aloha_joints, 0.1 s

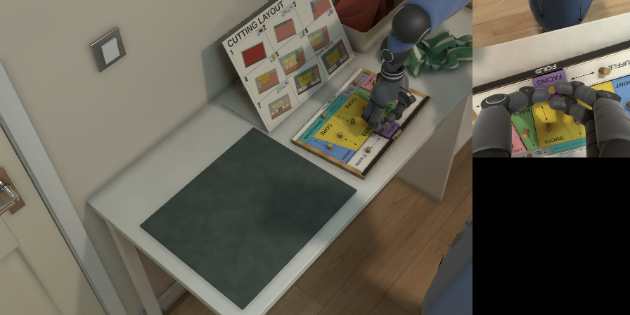R joints 131 50 -119 139 -71 20 104, 516 -235 30, -1 4 -100, 30 95 3, 2, tips 0 -14 159, 15 13 161, -15 7 158. Torso joints 443. Camera -47 860 1313, 48 -44 -76, -75 -66 -9
[2.288, 0.864, -2.080, 2.424, -1.241, 0.352, 1.814, 0.01, 0.000, -0.014, 0.159, 0.015, 0.013, 0.161, -0.015, 0.007, 0.158, 0.443]

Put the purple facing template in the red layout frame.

[2.275, 0.870, -2.083, 2.426, -1.236, 0.334, 1.811, 0.00, 0.000, -0.009, 0.156, 0.015, 0.006, 0.158, -0.015, 0.007, 0.158, 0.443]
